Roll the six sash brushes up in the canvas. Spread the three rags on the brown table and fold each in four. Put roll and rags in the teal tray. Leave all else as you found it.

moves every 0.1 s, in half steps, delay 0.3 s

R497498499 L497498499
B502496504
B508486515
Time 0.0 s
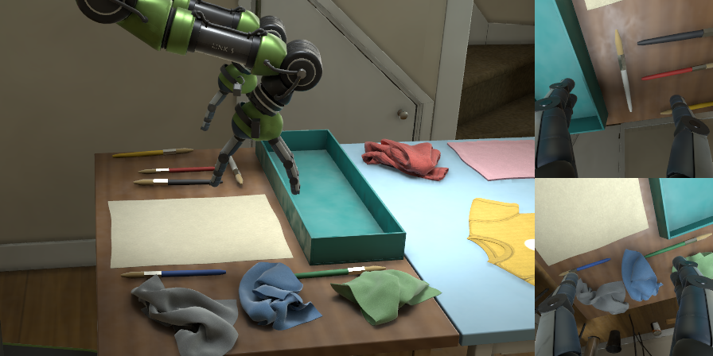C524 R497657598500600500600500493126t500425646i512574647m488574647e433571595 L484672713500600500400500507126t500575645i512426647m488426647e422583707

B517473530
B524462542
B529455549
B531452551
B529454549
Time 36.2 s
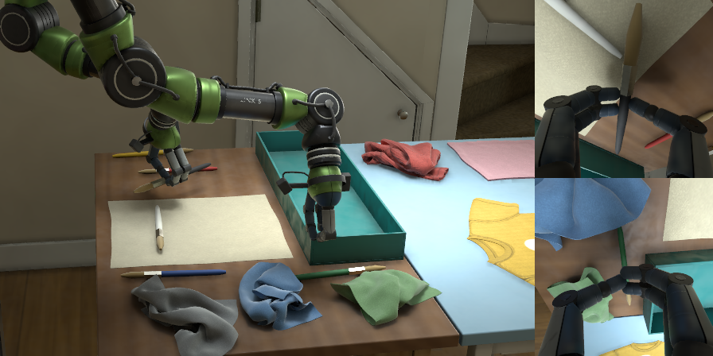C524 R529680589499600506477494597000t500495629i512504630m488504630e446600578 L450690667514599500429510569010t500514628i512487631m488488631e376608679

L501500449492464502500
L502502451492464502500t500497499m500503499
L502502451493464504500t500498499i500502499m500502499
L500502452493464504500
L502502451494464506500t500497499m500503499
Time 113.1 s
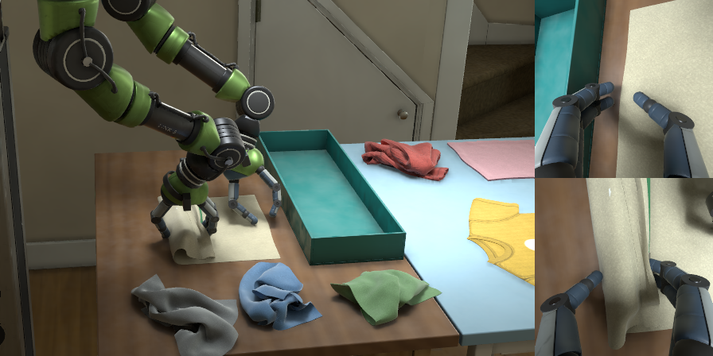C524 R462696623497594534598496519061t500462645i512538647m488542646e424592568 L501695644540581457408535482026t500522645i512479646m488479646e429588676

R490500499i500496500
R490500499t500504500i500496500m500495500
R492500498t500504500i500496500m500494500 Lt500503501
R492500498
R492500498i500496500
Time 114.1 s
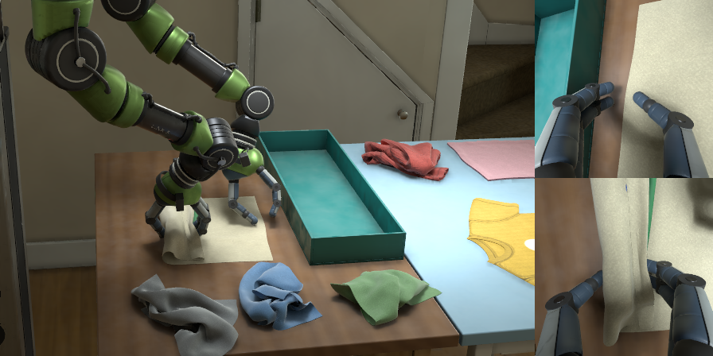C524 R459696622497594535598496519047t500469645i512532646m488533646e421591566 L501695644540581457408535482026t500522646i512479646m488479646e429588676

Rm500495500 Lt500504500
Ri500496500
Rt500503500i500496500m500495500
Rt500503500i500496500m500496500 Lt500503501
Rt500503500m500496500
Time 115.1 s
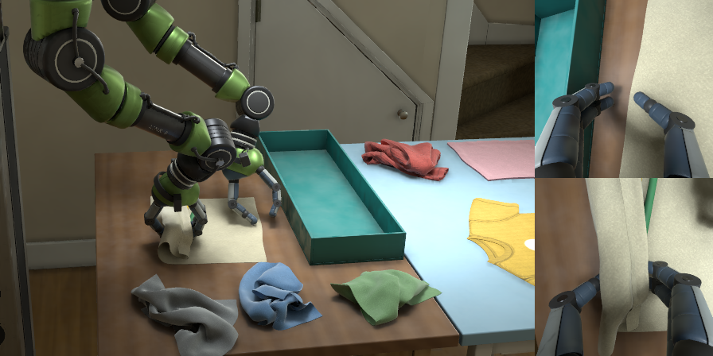C524 R458696622497594534598496519035t500474645i512527646m488526646e421591566 L501695644540581457408535482026t500522645i512479646m488479646e429588676

Rm500500501
Rt500499500 Lt500502501
hold
Rt500501500m500499500
Rt500501500 Lt500503501
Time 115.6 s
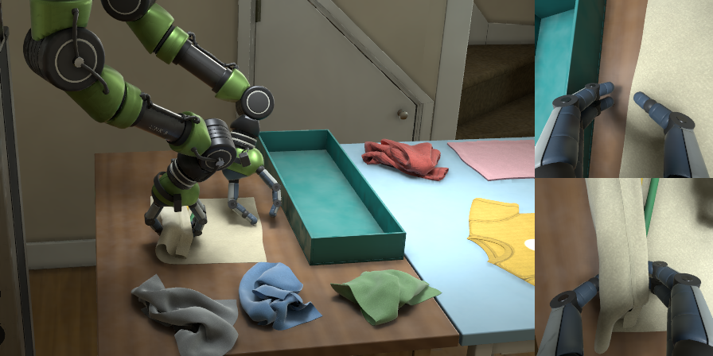C524 R458696622497594534598496519036t500474646i512527646m488527647e421591566 L501695644540581457408535482026t500522645i512479646m488479646e429588676

hold
hold
hold
hold
hold
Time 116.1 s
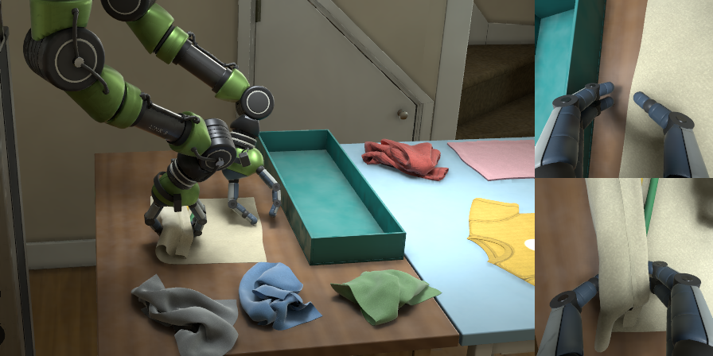C524 R458696622497594534598496519036t500474645i512527646m488527647e421591566 L501695644540581457408535482026t500522645i512479646m488479646e429588676

hold
hold
hold
hold
hold
Lt500502501
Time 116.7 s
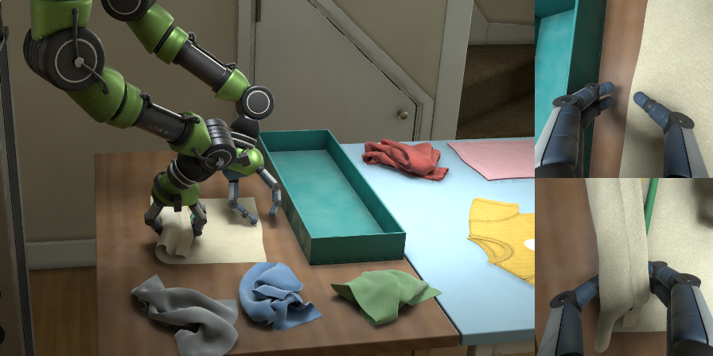C524 R458696622497594534598496519036t500474645i512527646m488527647e421591566 L501695644540581457408535482026t500522646i512479646m488479646e429588676

hold
L498498501t500508501i500495500m500494500
L497492502t500519500i500487500m500486500
L491482508501500502500t500530499i500479500m500479500
L482472513502498503500t500539496i500475500m500475500
L472466516503498505500t500534495i500481500m500481500
L465464515502498508500t500512499
L459466514500500509500t500494502
L457472513500500509500t500488503
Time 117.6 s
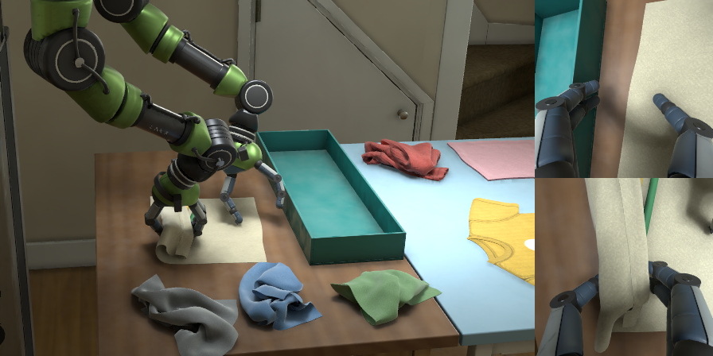C524 R458696622497594534598496519036t500474645i512527646m488527647e421591566 L498691646538582458408534482092t500562643i512452647m488452647e422590677

L454476512500500509500
L451478511500498509500t500495501
L450480510500498509500t500498500
L449484508501500511500
L449486508501500511500
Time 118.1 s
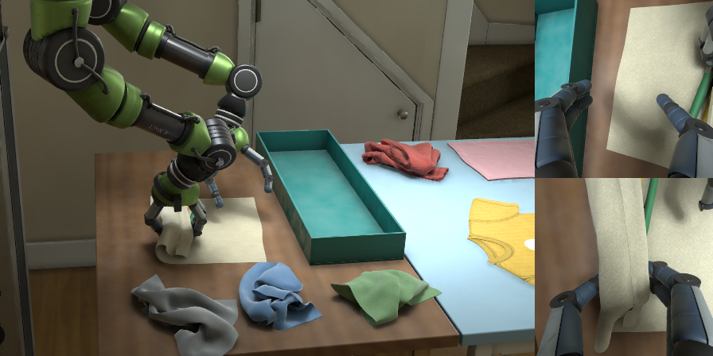C524 R458696622497594534598496519036t500474645i512527646m488527647e421591566 L489685649532585459406527481089t500554645i512449647m488448647e411591678

L447490507501500511500
L447492507501500511500
L447494504500500512500
L446496503500500512500
L446500503500500512500
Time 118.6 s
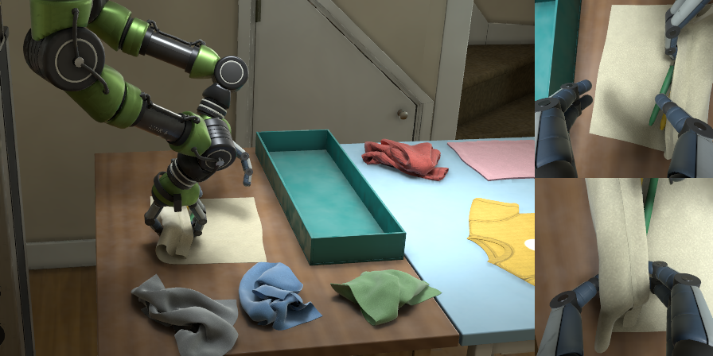C524 R458696622497594534598496519036t500474645i512527646m488527647e421591566 L477682651526588460404519481088t500553645i512449647m488448647e402592678

L445506501500500512500
L449512499500500512500
L451520498500500512500
L458528494500500512500
L467536494499500510500
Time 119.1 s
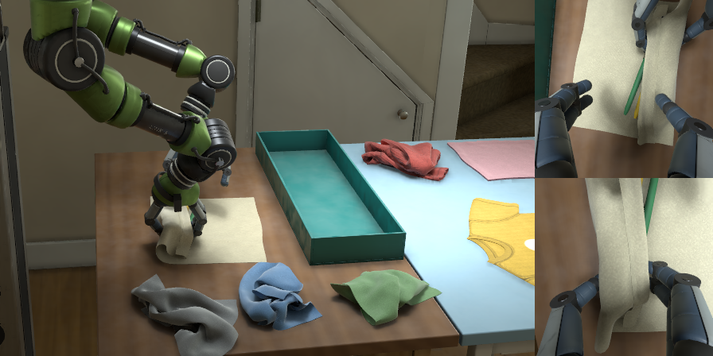C524 R458696622497594534598496519036t500474645i512527646m488527647e421591566 L465683652518590460402511481088t500553645i512448647m488448647e396591678

L478544494499500507500
L485548494
L493542495499500503500
L496530497
L497516499
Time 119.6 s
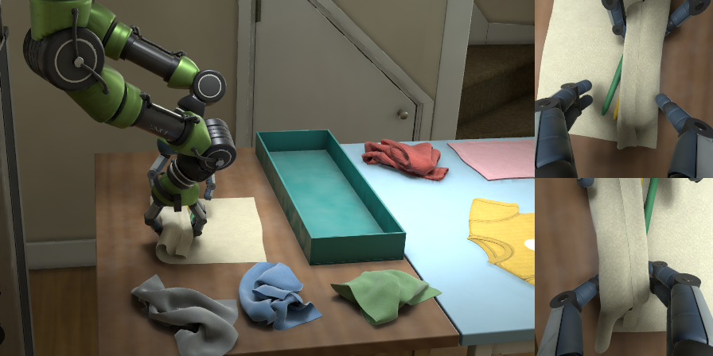C524 R458696622497594534598496519036t500474645i512527646m488527647e421591566 L459690651512590459402504481088t500553645i512448647m488448647e397591678

hold
hold
hold
hold
Lt500498500i500501500m500501500
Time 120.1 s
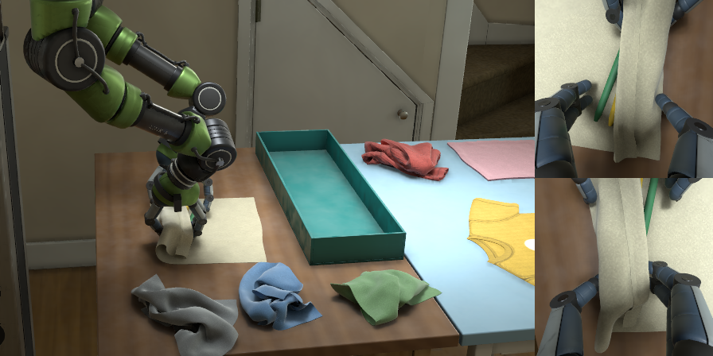C524 R458696622497594534598496519036t500474645i512527646m488527647e421591566 L458695650511590459402503481088t500554645i512448647m488448647e401592678

L497500499t500490500i500509500m500509500
L495500498t500487500i500512500m500512500
L493500499t500487500i500512500m500512500
L492500498t500502500i500512500m500512500
L492500498i500512500m500512500
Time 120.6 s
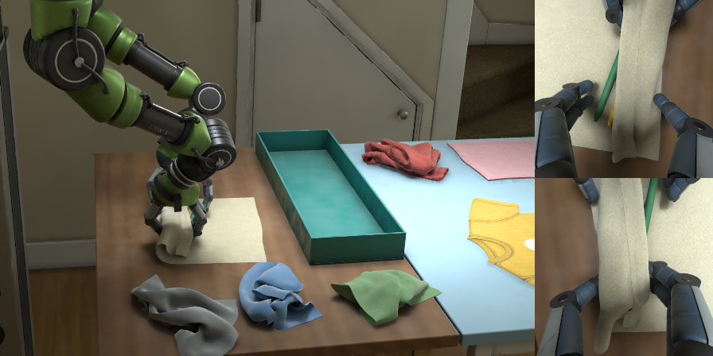C524 R458696622497594534598496519036t500474645i512527646m488527647e421591566 L458695650511590459402503481073t500546645i512455647m488455647e401592678

L492500498t500497500i500501500m500500499
L492500498t500490500i500499500m500499500
L492500498t500486499i500501499m500502499
L492500498t500488498i500505499m500506499
L493500499t500490499i500507499m500508499
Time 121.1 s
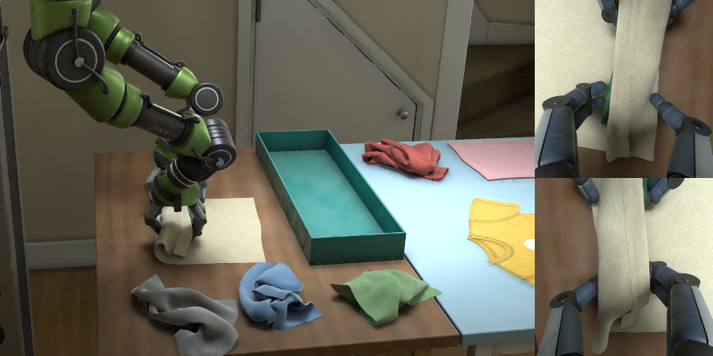C524 R458696622497594534598496519036t500474645i512526646m488527647e421591566 L456696650511590459402503481059t500541645i512466647m488464646e400592678

L493500499t500492499i500507499m500507499
L492500498t500494500i500506500m500507500
L492500498t500498500i500503500m500504500
L492500498t500498500i500503500m500504500
L492500498t500498500m500504500
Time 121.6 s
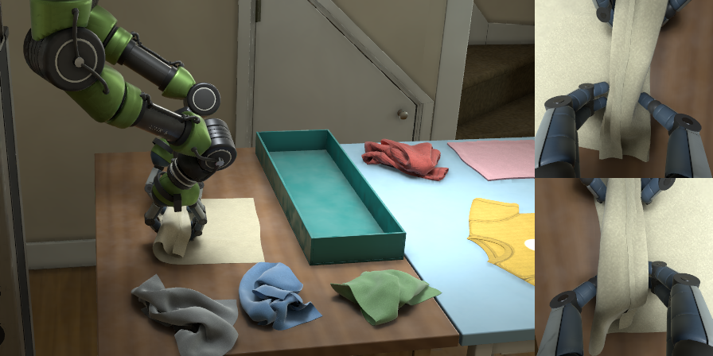C524 R458696622497594534598496519036t500474645i512526646m488527647e421591566 L455696650511590459402503481036t500526644i512474645m488472645e398591678

L490500499
L490500499m500502500
Lt500501501i500500501
L495500498
Lm500500501
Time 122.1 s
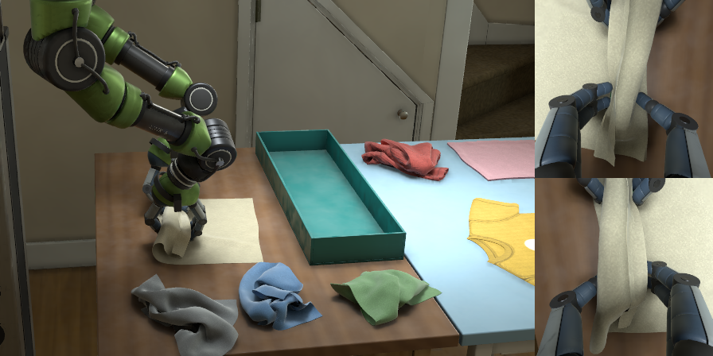C524 R458696622497594534598496519036t500474645i512526646m488527647e421591566 L453696649511590459402503481031t500524644i512476645m488475646e397591678

hold
hold
hold
hold
hold
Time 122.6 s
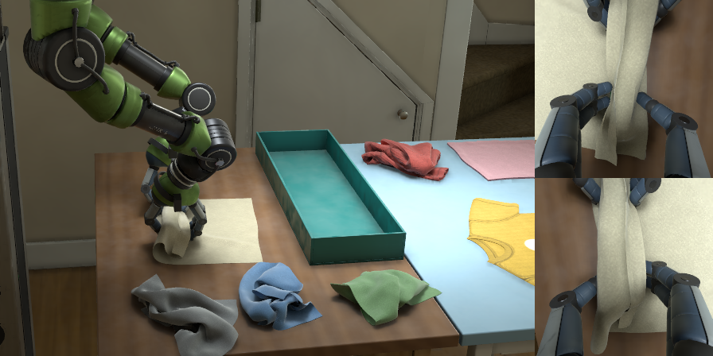C524 R458696622497594534598496519036t500473645i512526646m488527647e421591566 L453696649511590459402503481033t500525645i512476646m488474647e396591679

hold
hold
Lt500501500
hold
R496498500499500507500 L497498499498500505500
R493496499497500515500 L495496498498500513500
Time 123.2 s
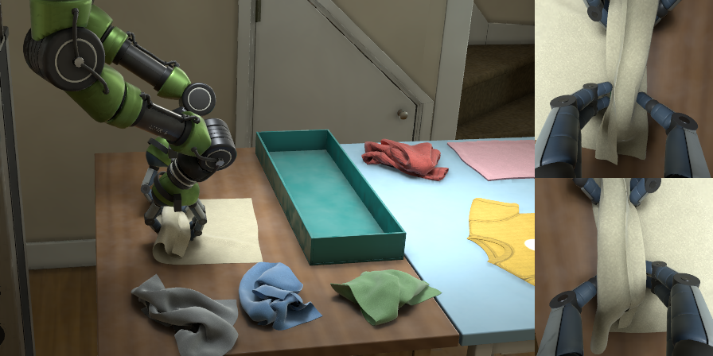C524 R458696622497594534598496519036t500473645i512526646m488527647e421591566 L453696649511590459402503481033t500525645i512476646m488474647e396591679

R493494499496500521500 L493494499497500520500
R493494499497500523500 L492496498497500523500
R493494499497500523500 L492494498495500524500
R492494498495500524500 L490496499495500524500
R492494498495500524500 L490494499495500524500
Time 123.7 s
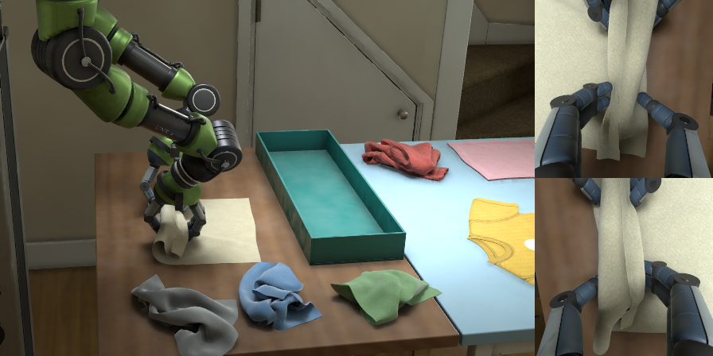C524 R457695622487594533598507519036t500474645i512526646m488527647e425592569 L452695649502590457402493481034t500526645i512476646m488474647e401592678

R492494498495500524500 L492494498497500523500
R490494499495500524500 L492494498497500523500
R492494498495500524500 L492496498497500523500
R493494499495500524500 L492496498495500524500
R493494499495500524500 L492496498495500524500
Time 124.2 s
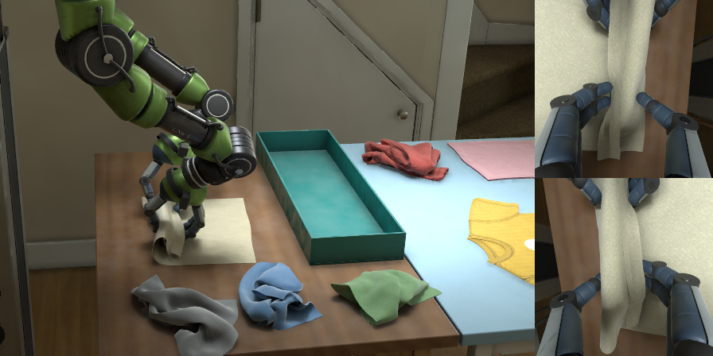C524 R455694622470591529595526518036t500474645i512526646m488527647e433591574 L450694649486588454405475481034t500526645i512476646m488475647e410591678

R493496499495500524500 L493496499494500522500
R493496499497500523500 L493496499497500523500t500502501i500497501m500498500
R492496498497500523500 L492496498497500523500t500503501i500496501m500497500
R492496498495498524500e605458556 L492496498497500523500i500496500e593474503
R495496498496498518500 L493496499495500516500
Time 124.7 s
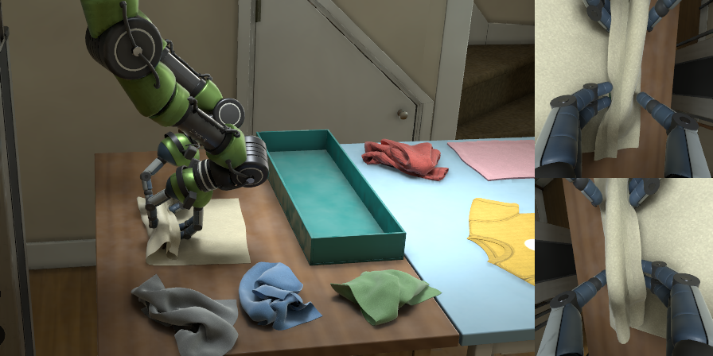C524 R453693622454585526589543517035t500474645i512526646m488527647e445589581 L448693648471582451411458482034t500526645i512476647m488474647e423590678

R497494499
hold
hold
hold
L496498497
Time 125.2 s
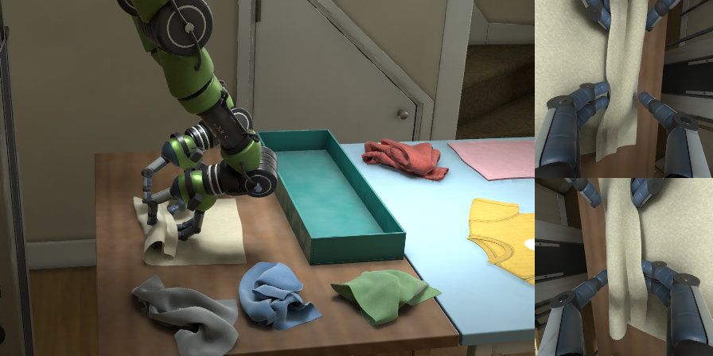C524 R453692621444579524583553516035t500474645i512526646m488526647e461582590 L447693648462577449416448483040t500529646i512472647m488472647e435586679

hold
hold
L499500498
hold
hold
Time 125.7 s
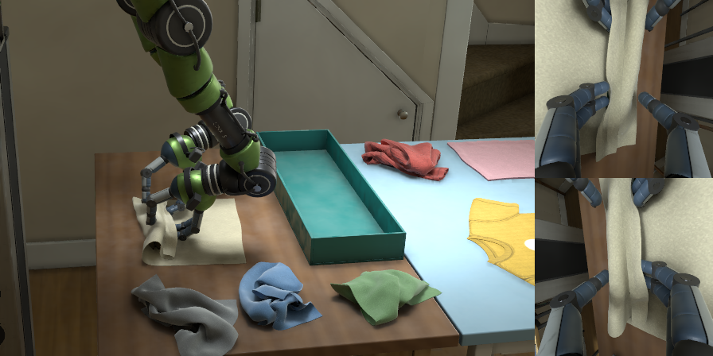C524 R452692621444579524583553516035t500474645i512526646m488526647e461582590 L447693648462577449416448483040t500529646i512472647m488472647e435586679

hold
L499498498
Lm500501500
hold
hold
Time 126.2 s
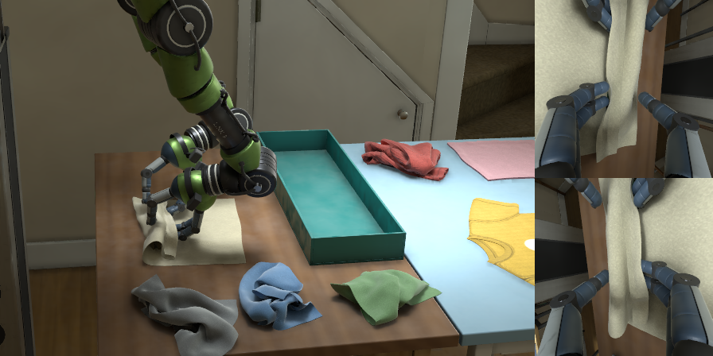C524 R452692621444579524583553516035t500474645i512526646m488526647e461582590 L447693648462577449416448483040t500529646i512472647m488472647e435586679

hold
L497498499
R499498498501502497500 L497498499501500497500
R499496498502502495500 L500496500502500495500
R497492499503500489500 L500494500503500489500
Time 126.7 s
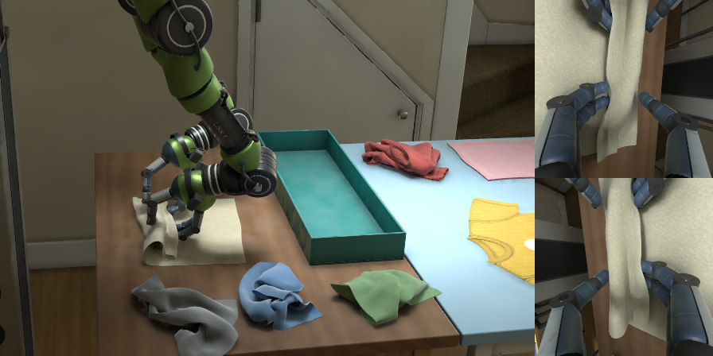C524 R452692621444579524583553516035t500474645i512526646m488526647e461582590 L447693648462577449416448483040t500529646i512472647m488472647e436586679

R497488499504500482500 L502492499505500484500
R499488498504500479500 L501492502504500479500
R499488498503500477500 L504492503503500477500
R503490501503500477500t500495500i500504501m500504500 L505494502503500477500
R504492500504500479500 L507496501503500477500
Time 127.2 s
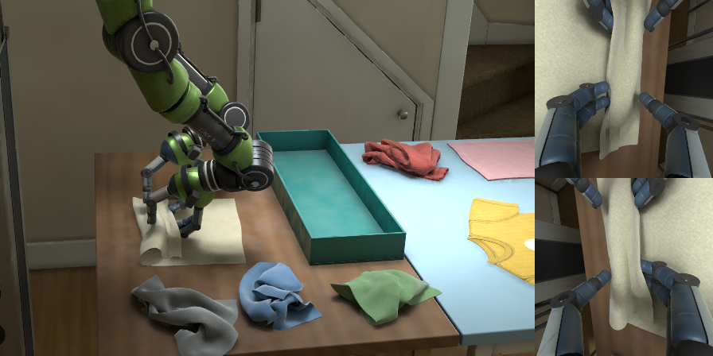C524 R453691621452584526588545517035t500474645i512526646m488526647e444589580 L448692648469582451412456482040t500529646i512472647m488472647e422590678

R507494501506500478500 L507496501504500479500
R507496501506500478500 L508496502504500479500
R507498501505500476500 L511500503505500476500
R510502501505500476500 L513502502505500476500
R513506502504500479500 L515506503504500479500
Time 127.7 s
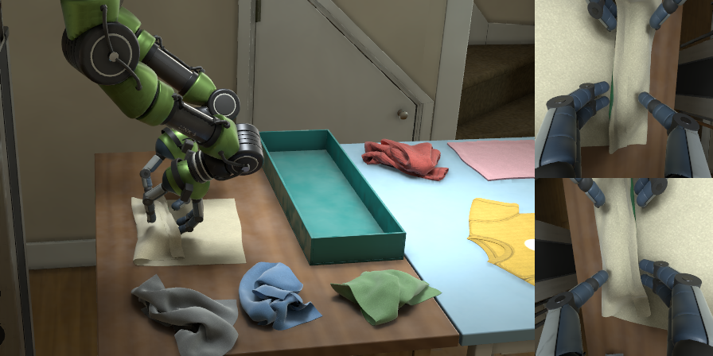C524 R454689621467590529594529518043t500469645i512529647m488530647e431591573 L450691649483587454406472481040t500529646i512472647m488472647e410591678

R515512503503500485500 L518508504503500485500
R515510503501500490500 L515510503501500490500
R508506502
L503502501501500497500
hold
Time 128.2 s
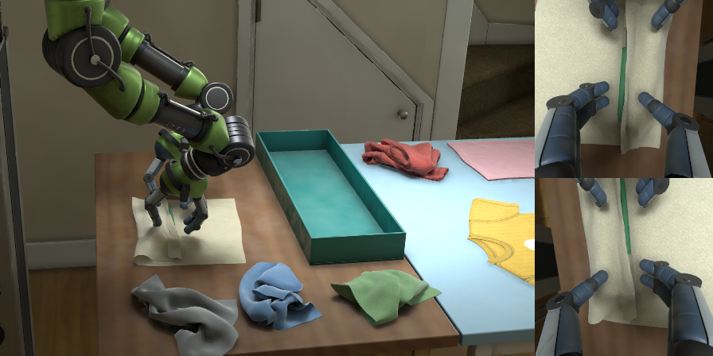C524 R457691622479593531597516519044t500469645i512530647m488530647e427591571 L453692649495590456403486481040t500529646i512472647m488472647e405591678

hold
hold
hold
R500500500
hold
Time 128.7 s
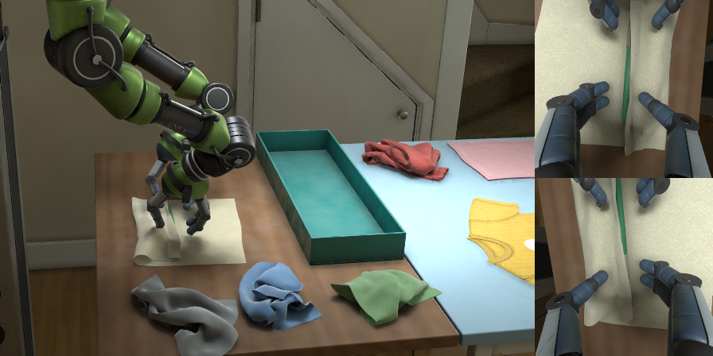C524 R458691622480593531597514519044t500469645i512530647m488530647e427591571 L454693649497590456403487481040t500529646i512472647m488472647e405591678

hold
hold
hold
hold
hold
hold
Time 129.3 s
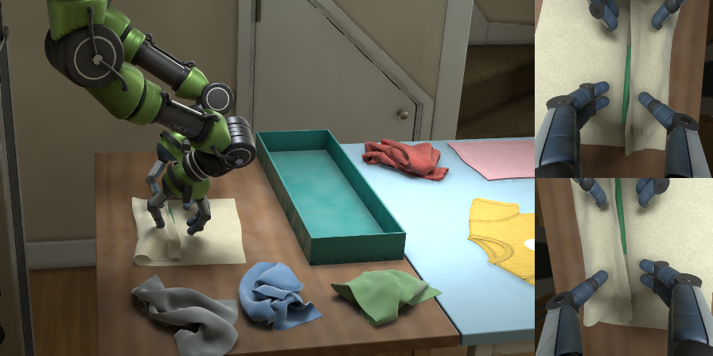C524 R458691622480593531597514519044t500469645i512530647m488530647e427591571 L454693650497590456403487481040t500529646i512472647m488472647e405591678

hold
hold
R498494497498500497500t500503500i500496500m500496500 L497494502503500498500t500496500i500503500m500504500
R498490492495500496500t500511500i500487500m500488500 L493488504508500498500t500487500i500512500m500512500
R497486486492500493500t500512500m500487500 L487484510514502497500t500487500i500512500m500513500
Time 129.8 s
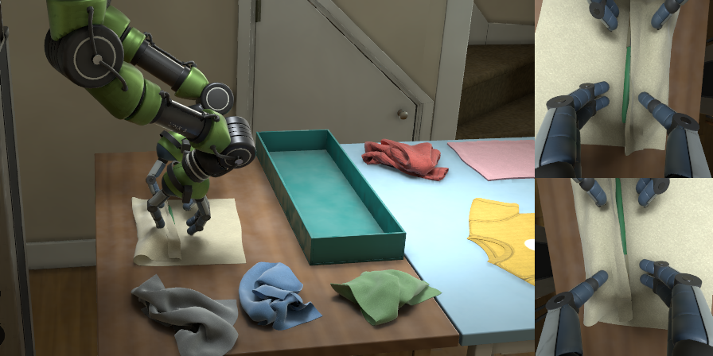C524 R458692622480593531597514519044t500469645i512530647m488530647e428591571 L454693650497590456403487481040t500529646i512472647m488472647e405591678

R495484480488500491500t500512500i500487499m500487499 L484482516517502497500t500488500i500512500m500512500
R492486474487498489500i500494499m500494499 L480484518519502496500i500506500m500506500
R493488472487498489500t500505500i500494500m500494500 L480486521521502497500i500505500m500504500
R491490468485498490500t500501500i500499500m500499500 L477488520521502497500
R491492468485498490500t500504498i500496499m500496499 L476490523521500497500
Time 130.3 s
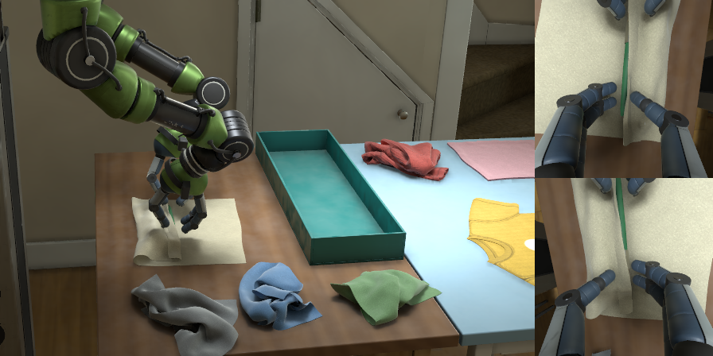C524 R458689619484595526598511518016t500482645i512516647m488516647e423591568 L452690652498593464402491481012t500514646i512484647m488486647e398591678

R490494466483498491500t500502500i500499500m500499500 L473494522521500497500
R490496466483500491500t500504499i500497499m500497499 L472496523521500497500
R491500464485500490500t500506498i500495498m500495498 L472498523521500497500
R491502464485500490500t500499500i500499500m500499500 L470500524522500499500
R490506462485500490500t500501500i500498500m500499500 L470502524522500499500
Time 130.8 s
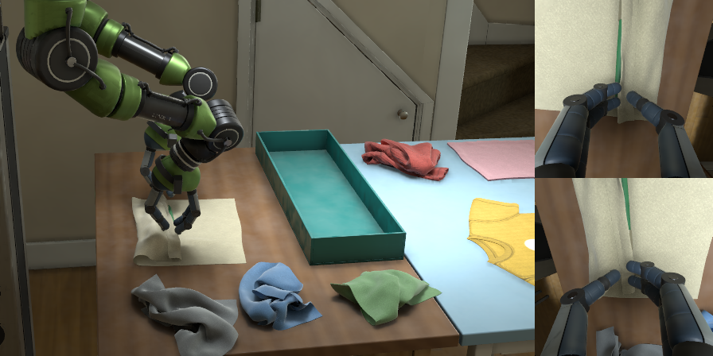C524 R457687612492599514598506519008t500487645i512512646m488512646e417591564 L447688657500598480402496480007t500512646i512488647m488488647e390590680

R489510465486500492500t500497502i500503502m500502502 L470506524521502500500
R491514473487500493500i500502501m500502501 L475512521515500498500
R494516481 L478514515511500499500
R497512490 L486512508
hold
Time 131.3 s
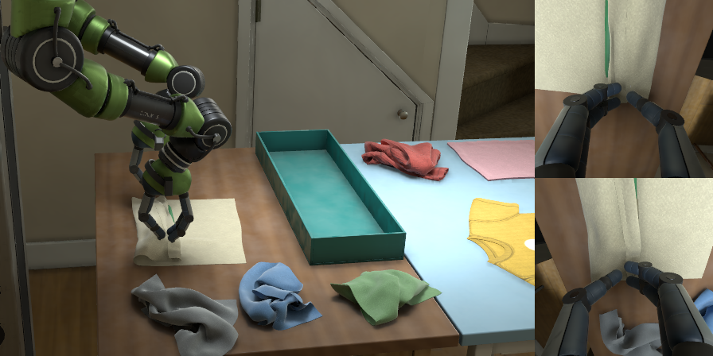C524 R455689604498600503598501519005t500489645i512510646m488511646e413590560 L441689663501600496402500481007t500512646i512488647m488488647e384589682

hold
hold
R500502500 L500502500
R500506500 L500506500
R500512500 L500512500
R501516502 L500516500501500502500
